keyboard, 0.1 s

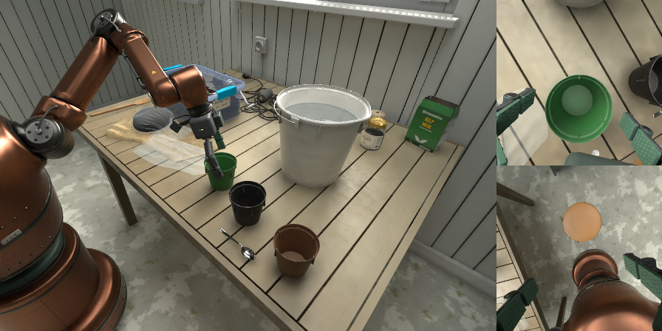R -437 215 247, 0 100 0, -69 0 -72, 138. L -83 510 676, 26 97 1, 2 1 -100, 138. Camera 602, 0 61 79, 100 -1 0

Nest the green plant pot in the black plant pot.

-
